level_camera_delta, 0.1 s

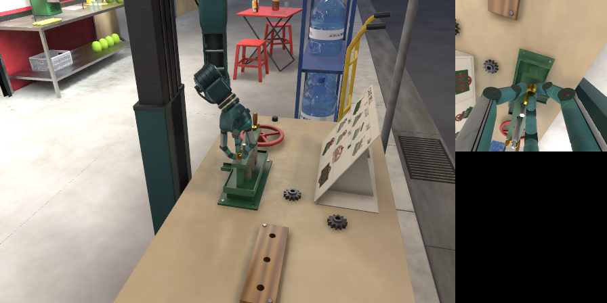R 20 542 942, 8 99 6, -87 4 49, 14, tips 0 -17 152, 13 7 152, -13 8 152. Base. Camera 719, -1 49 87, 100 2 0

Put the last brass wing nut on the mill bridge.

R500506500500500500486t500506497i499496499m503495498
